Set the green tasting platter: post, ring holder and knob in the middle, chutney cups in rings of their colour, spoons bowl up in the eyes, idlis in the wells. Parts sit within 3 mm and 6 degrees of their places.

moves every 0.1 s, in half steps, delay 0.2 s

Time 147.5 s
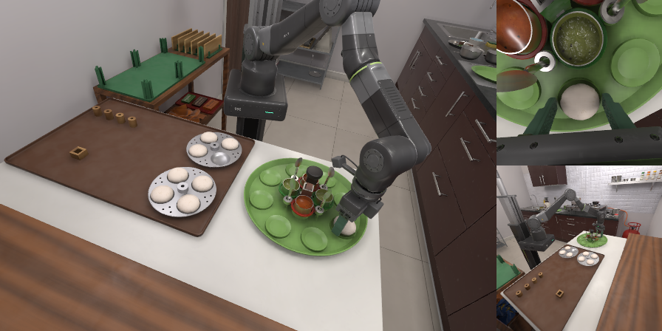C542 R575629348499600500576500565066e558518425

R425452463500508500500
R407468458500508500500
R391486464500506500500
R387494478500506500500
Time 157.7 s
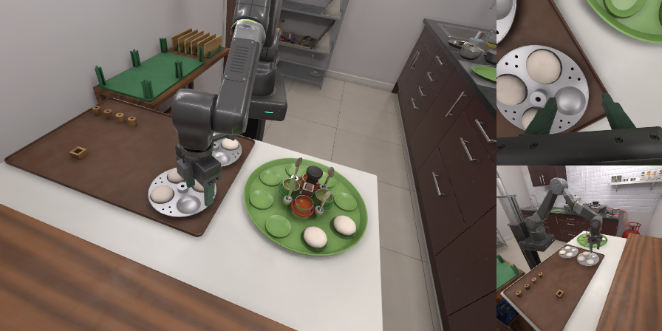C542 R475621358500600500564500423066e504506427

R418506523500528500500
R440504517500520502500
R463502513500512502500
R483498507500506500500
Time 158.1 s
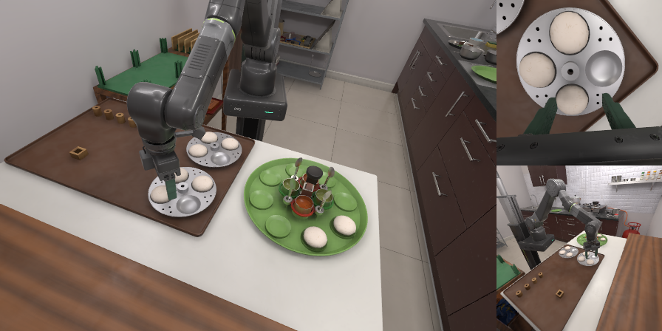C542 R457622363500600500547500412066e494508427

hold
hold
hold
hold
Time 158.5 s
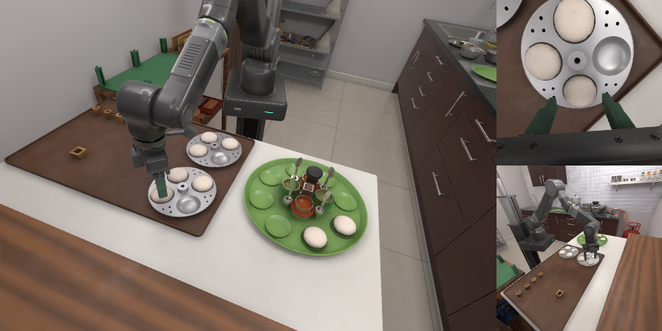C542 R455622363500600500545500411066e492508428

hold
R504498500
R506498501
hold
R502498502
hold
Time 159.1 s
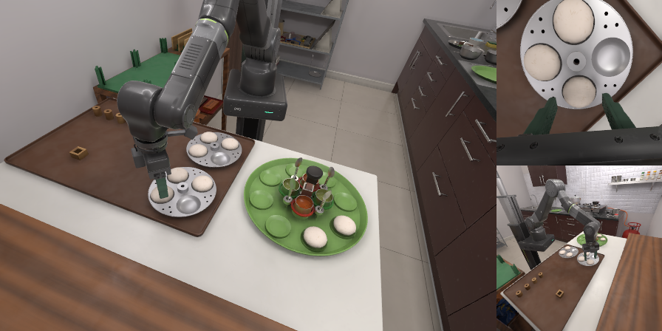C542 R455622363500600500545500411066e493508428

R500502502
R500518502
R500534500
R500536500
R502528502
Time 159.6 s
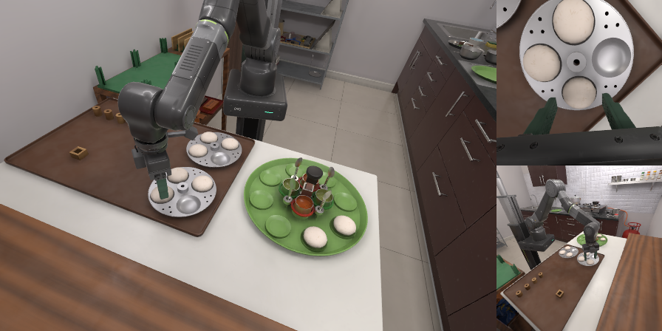C542 R455625363500600500545500411066e492510426

R502516502
R502506502
hold
hold
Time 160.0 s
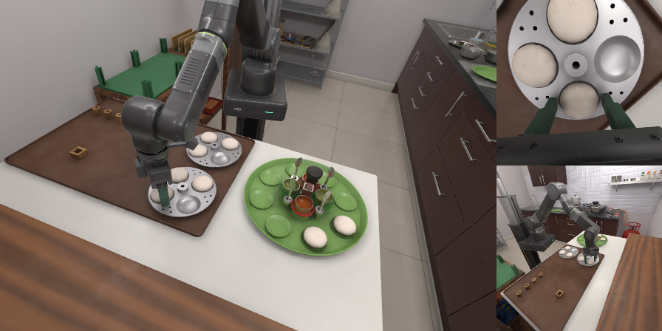C542 R455630363500600500545500411066e492512425

R500498502500500500486
hold
hold
hold
R502498500
